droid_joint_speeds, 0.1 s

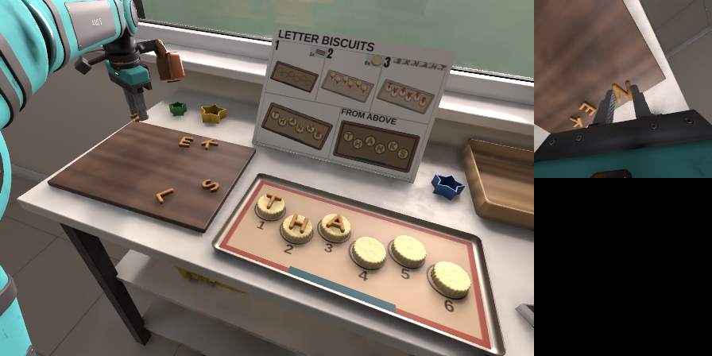R joints -27 16 82 0 82 50, 736 341 82, 0 0 -100, 40 92 0, 29. Camera 204 -164 448, 73 21 -65, 32 -95 4

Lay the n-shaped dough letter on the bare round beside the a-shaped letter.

[0.09, -0.13, 0.12, 0.00, 0.01, -0.09, 0.77]
